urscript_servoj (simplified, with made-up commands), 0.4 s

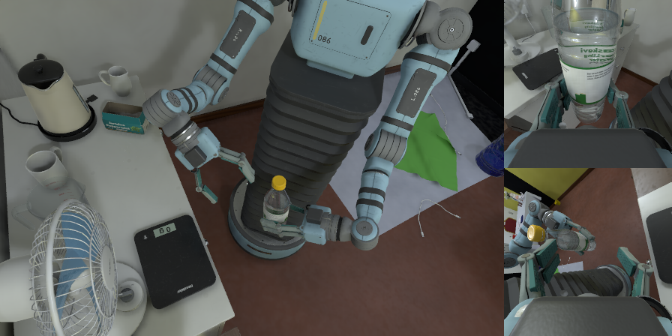R joints 34 16 87 67 -102 -7, 475 -132 1096, 15 76 -63, 49 -61 -62, 98. L joints 33 -2 50 66 -89 -97, 449 -18 984, -4 -92 -38, -100 5 0, 53. Torso joints 490. Camera 815 -41 1684, -57 -9 -82, -32 94 12
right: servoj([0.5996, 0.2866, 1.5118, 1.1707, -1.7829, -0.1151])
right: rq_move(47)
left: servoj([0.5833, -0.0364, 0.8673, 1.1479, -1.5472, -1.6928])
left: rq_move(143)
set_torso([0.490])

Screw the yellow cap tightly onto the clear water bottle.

right: servoj([0.3907, 0.3601, 1.6783, 1.3745, -1.6498, -0.6737])
right: rq_move(40)
left: servoj([0.5724, -0.0605, 0.8880, 1.2302, -1.6511, -1.7128])
left: rq_move(158)
